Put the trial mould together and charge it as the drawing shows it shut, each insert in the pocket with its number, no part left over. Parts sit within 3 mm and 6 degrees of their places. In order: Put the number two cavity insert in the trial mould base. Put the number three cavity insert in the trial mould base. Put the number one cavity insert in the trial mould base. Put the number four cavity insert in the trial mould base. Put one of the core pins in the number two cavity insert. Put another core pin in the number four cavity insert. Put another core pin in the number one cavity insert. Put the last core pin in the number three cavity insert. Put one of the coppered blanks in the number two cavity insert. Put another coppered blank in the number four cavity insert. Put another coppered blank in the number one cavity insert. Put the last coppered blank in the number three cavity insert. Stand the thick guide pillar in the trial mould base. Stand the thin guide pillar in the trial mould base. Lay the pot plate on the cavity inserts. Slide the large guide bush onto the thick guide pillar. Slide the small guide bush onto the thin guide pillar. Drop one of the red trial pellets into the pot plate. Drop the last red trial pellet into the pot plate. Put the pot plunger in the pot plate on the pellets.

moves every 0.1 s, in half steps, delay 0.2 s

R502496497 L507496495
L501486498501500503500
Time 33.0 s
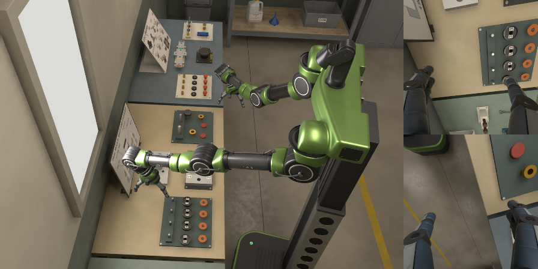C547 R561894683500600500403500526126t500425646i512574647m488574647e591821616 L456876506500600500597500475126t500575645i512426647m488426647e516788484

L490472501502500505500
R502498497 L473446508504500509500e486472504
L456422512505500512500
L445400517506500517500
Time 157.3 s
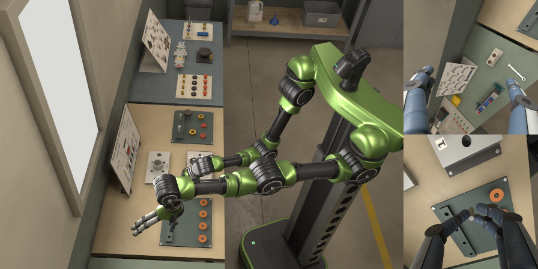C547 R503902532500600499593500463008t500490646i512518647m488511648e598863565 L471803416453587486581549532126t500575645i512426647m488426647e566758443

R557508622500538500500
R558508620501536498500
R556510617501534498500
R550510606503532499500
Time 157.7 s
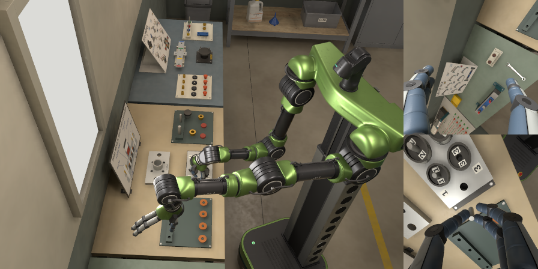C547 R512903551499600499584500445008t500490646i512518647m488511648e607865570 L471803416453587486581549532126t500575645i512426647m488426647e566758443

R540514584502526501500
R529514558502520501500
R518516533
R509514517
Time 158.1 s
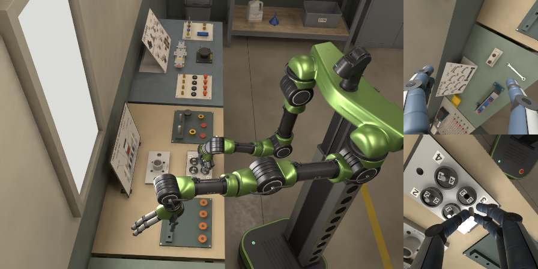C547 R521906570500600499571500429008t500490646i512518647m488511648e618865574 L471803417453587486581549532126t500575645i512426647m488426647e566758443

hold
hold
hold
hold
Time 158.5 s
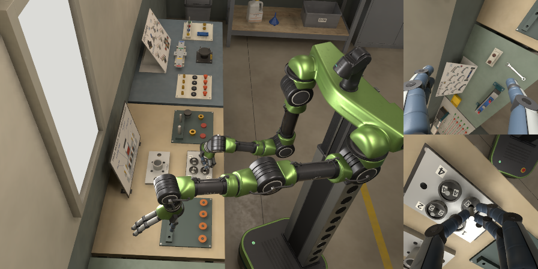C547 R522908573500600500568500427008t500490646i512518647m488511648e619865574 L471803416453587486581549532126t500575645i512426647m488426647e566758443

hold
hold
R502500497
R500500496
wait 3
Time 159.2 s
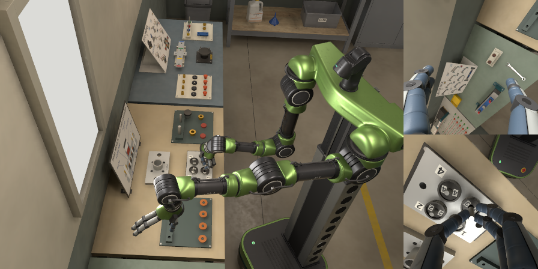C547 R522908573500600500568500427008t500490646i512518647m488511648e619865574 L471803416453587486581549532126t500575645i512426647m488426647e566758443

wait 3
R502502501498500499500
R503504504497500498500
R503508504495500497500
R503508504
R502508501
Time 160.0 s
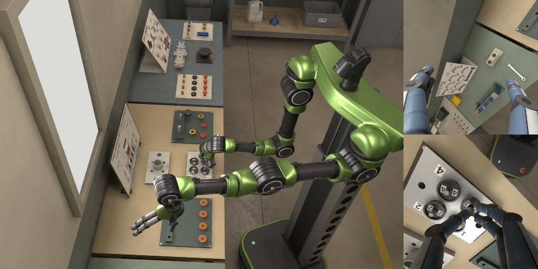C547 R522909573500600499568499427008t500490646i512518647m488511648e619865574 L471803416453587486581549532126t500575645i512426647m488426647e566758443

R503506499
R503504499
R503504499
R503506499
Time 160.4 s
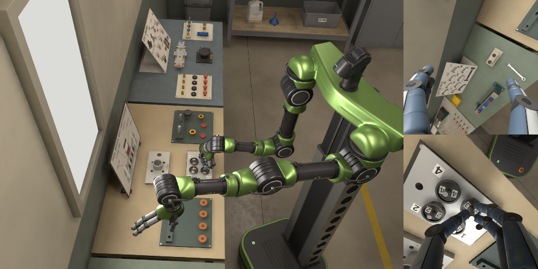C547 R522910573501600498568497427008t500490646i512518647m488511648e619865574 L471803417453587486581549532126t500575645i512426647m488426647e566758443

R502510501
R502512501
R502512501
R503512499
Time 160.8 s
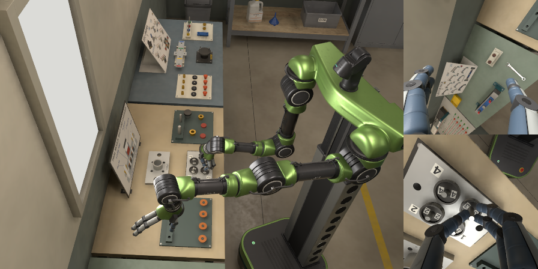C547 R522912573501600498568497427008t500490646i512518647m488511648e619865574 L471803416453587486581549532126t500575645i512426647m488426647e566758443

R503512499
R503510499
hold
hold
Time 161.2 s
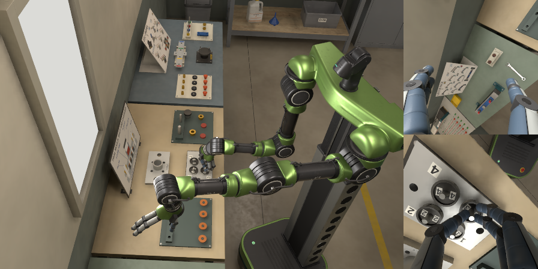C547 R522914573501600498568497427008t500490646i512518647m488511648e619865574 L471803416453587486581549532126t500575645i512426647m488426647e566758443

hold
Rt500500499m500497499
Rt500500499m500499500
Rt500499500i500501500m500501500
Rt500499500i500503500m500502500
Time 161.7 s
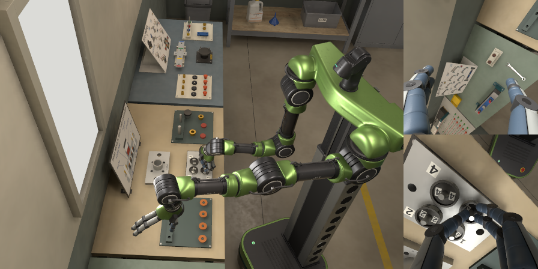C547 R522915573501600498568497427009t500489646i512518647m488511648e619865574 L471803416453587486581549532126t500575645i512426647m488426647e566758443

Rt500497500i500504500m500503499
Rt500496500i500505500m500504499
Rt500493500m500506499
Ri500501500m500504500
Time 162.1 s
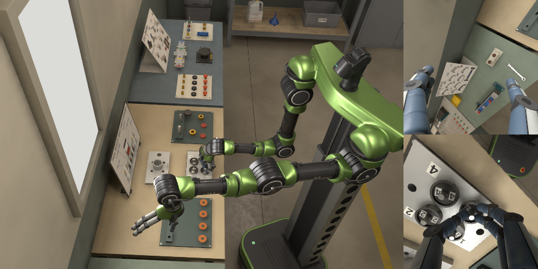C547 R522915573501600498568497427014t500487646i512521647m488514648e619865574 L471803416453587486581549532126t500575645i512426647m488426647e566758443

R502500501i500497500m500502500
R502500501t500490500i500503500m500507500
R502498501t500482499i500510500m500514500
R502488497t500481499i500509500
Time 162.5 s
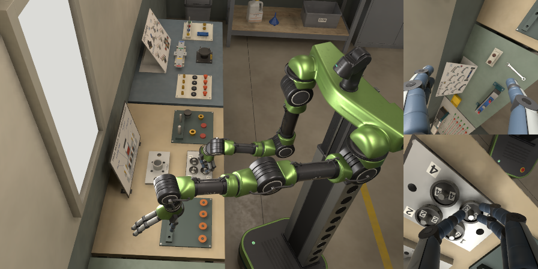C547 R522915573501600498568497427022t500481646i512523647m488518647e619865574 L471803416453587486581549532126t500575645i512426647m488426647e566758443

R500474491t500488499i500506500
R499468474t500499500m500503499
R498474451t500504501
R498482423
